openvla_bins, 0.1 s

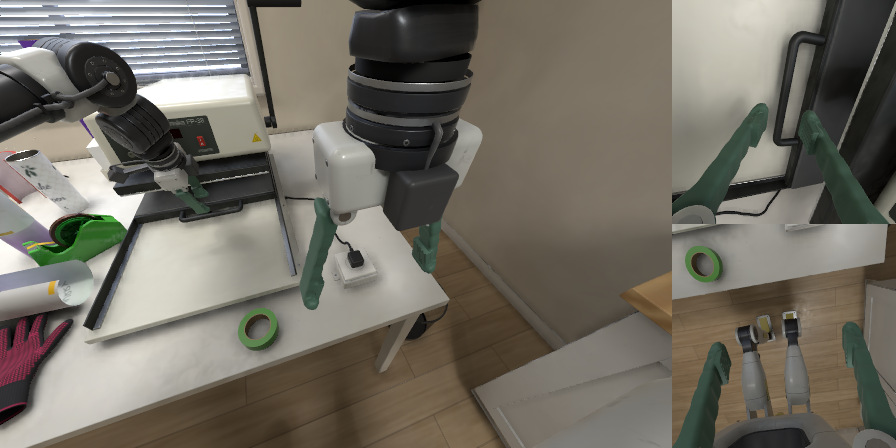R 38 55 250, 0 72 70, 95 -22 22, 124. L -368 -63 610, -9 44 89, -30 -87 40, 36. Camera 510, 0 -72 -70

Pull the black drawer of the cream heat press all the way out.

128 128 128 128 128 128 255 128 128 128 128 128 128 74
